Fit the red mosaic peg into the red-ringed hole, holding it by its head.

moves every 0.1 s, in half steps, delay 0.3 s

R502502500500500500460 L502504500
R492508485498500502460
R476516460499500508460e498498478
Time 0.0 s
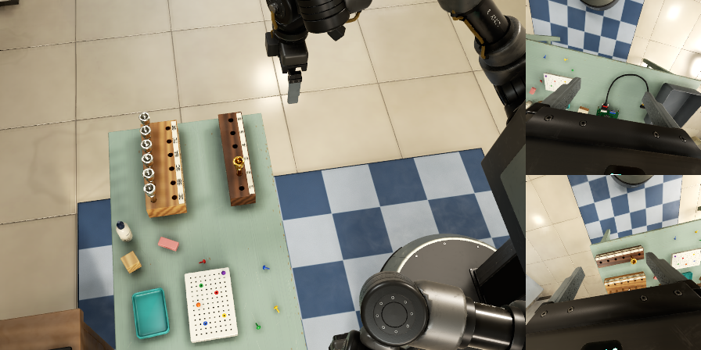C561 R512728427500600500516500401110e573667443 L531728275500600500516500401110e594669280

R454526430497500512460e488506467
R440532408496498517460e477516458
R433540397494498519460
R430548395494498521464
R430552395494498521500
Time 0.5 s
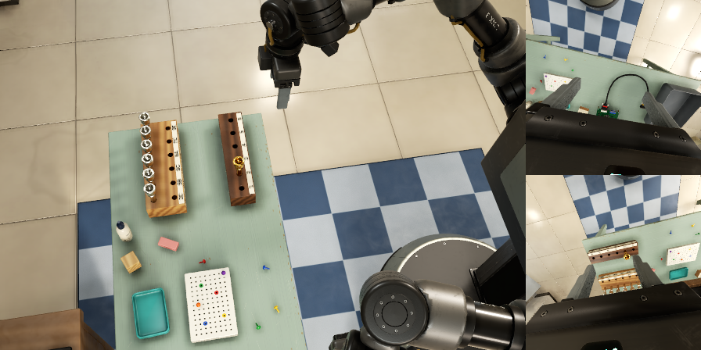C561 R506731417494600499516499401060e572668439 L531728275499600500516500401110e594669280

R431556397494498521500 L502502502
R433560399496500521500
R435568400496500519500e461568436
R437574404496498519500e461578432
R440580412496498517500e466580429
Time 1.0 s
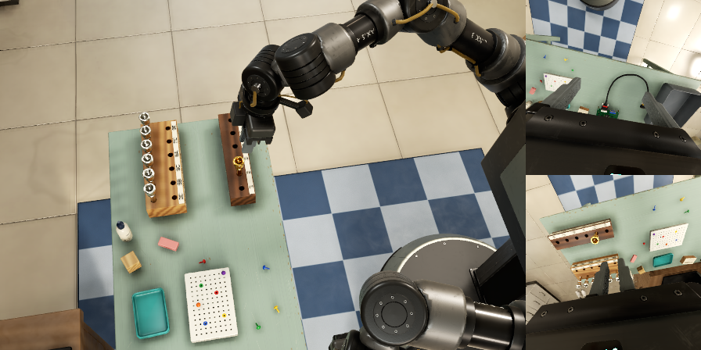C561 R489742392479598494518498402017e562678427 L531728275499600500516500401110e594669280

R443586416498498516500e474584424
R447594421498500514500e479590420
R454602428500500514500
R459608438499498512500
R464616448501498512500
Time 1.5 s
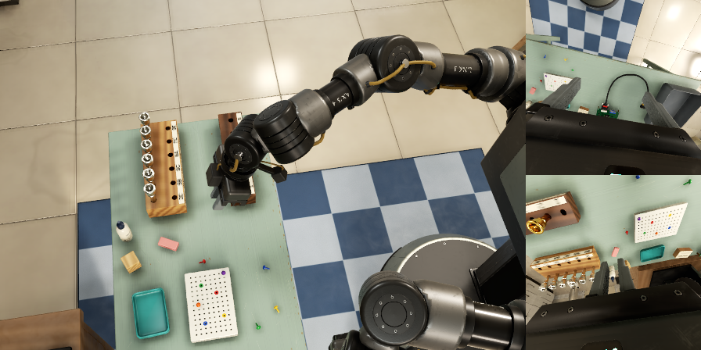C561 R475761369466594491519498402017e553697409 L531728275499600500516500401110e594669280

R472622461501498510500
R481612474501500508500
R489592487
R495558494
R498526498
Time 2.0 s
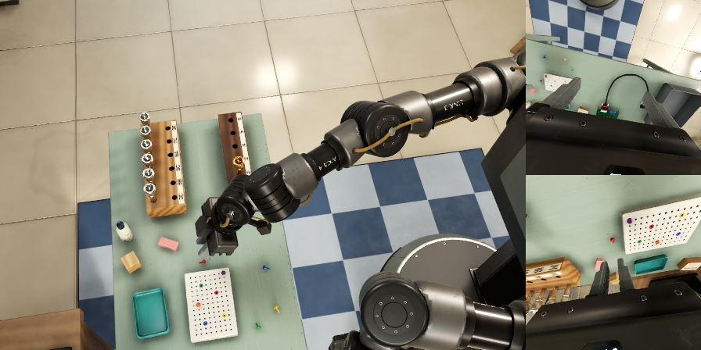C561 R466788356459591491520500402017e552722392 L531728275500600500516500401110e594669280

hold
hold
hold
hold
hold
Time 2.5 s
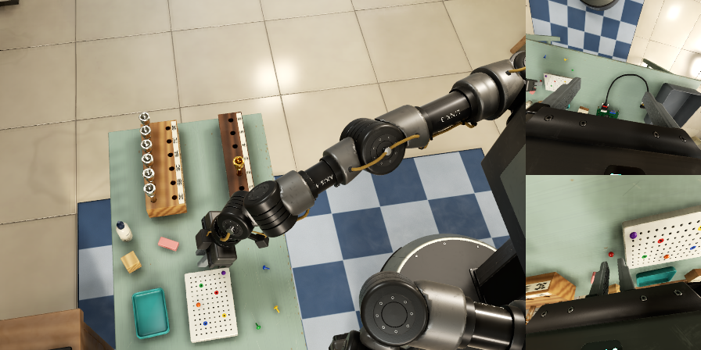C561 R465798354457590491520500402017e552733388 L531728275499600500516500401110e594669280

R500504500
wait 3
R500510502500498500500
R500520502500496502500
R500524502
R498522502500498500500e497498508
